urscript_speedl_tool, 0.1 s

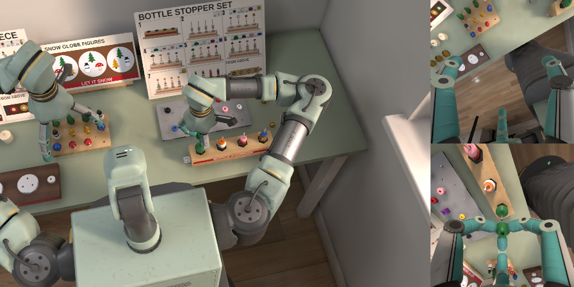R -9 1169 650, 0 100 0, -67 0 -75, 21, tips 0 -19 131, 16 9 132, -15 9 132. L -332 940 540, 0 100 0, 98 0 22, 142, tips 0 82 147, 71 -41 147, -71 -41 147. Base. Camera 1315, 3 88 47, 100 -3 0

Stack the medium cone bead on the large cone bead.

speedl(in_tool([0.000, 0.001, 0.025, 0.00, 0.00, 0.00]), a=5) # right
rq_move(244) # right
set_thumb([0.000, 0.000, 0.000]) # right
set_index([0.000, 0.000, 0.000]) # right
set_middle([0.000, 0.000, 0.000]) # right
speedl(in_tool([0.000, 0.000, 0.000, 0.00, 0.00, 0.00]), a=5) # left
rq_move(0) # left
set_thumb([0.000, 0.000, 0.000]) # left
set_index([0.000, 0.000, 0.000]) # left
set_middle([0.000, 0.000, 0.000]) # left
set_base([0.000, 0.000, 0.00])
